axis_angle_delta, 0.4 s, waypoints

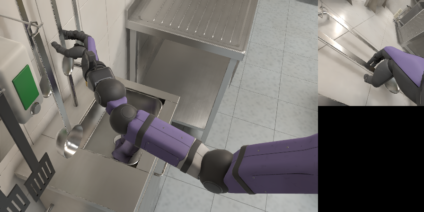R 764 -103 1262, 99 16 1, 16 -99 -4, 31, tips 15 25 122, 24 71 123, 6 70 123, -9 31 77, -18 32 68. Base. Camera 249 362 1819, 24 -57 -78, -88 -48 8

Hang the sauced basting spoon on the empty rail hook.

position: -6.1 -1.0 0.0; gripper: 4.5; thumb: 0.0 -0.7 0.0; index: 0.0 0.6 0.0; middle: 0.0 0.7 0.0; ring: 0.0 0.0 0.0; little: 0.0 0.1 0.3
base: 0.0 0.0 0.0
